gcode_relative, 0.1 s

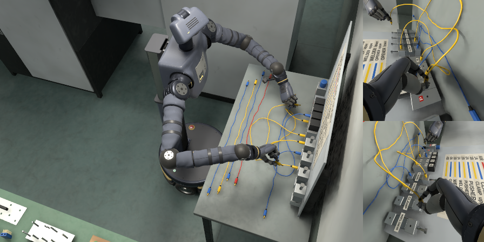R 588 -350 202, 70 -15 -70, 21 98 0, 1, tips 15 36 125, 16 59 126, 7 45 63, -10 43 56, -22 41 51. L 615 88 92, 71 4 -71, -5 100 0, 3, tips 15 -34 124, 16 -58 126, 7 -45 64, -10 -43 57, -22 -41 52. Base. Camera 582 -1163 1689, -27 50 -82, 94 34 -11

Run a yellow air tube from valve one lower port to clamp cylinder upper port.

T1 G91 G1 X13.2 Y-0.1 Z-9.0 A0.0 B0.1 C2.4 S0.0
T1 M100 (thumb) -0.4 -1.7 1.5
T1 M100 (index) -0.3 1.4 0.5
T2 G91 G1 X9.1 Y-3.3 Z-8.1 A0.1 B0.0 C-1.0 S0.0
T2 M100 (thumb) 0.5 -1.6 -1.0
T2 M100 (index) 0.5 1.4 -1.0
T2 M100 (middle) 0.0 0.1 -1.1
T2 M100 (ring) 0.1 0.1 -0.9
T2 M100 (little) -0.4 -0.5 -1.1
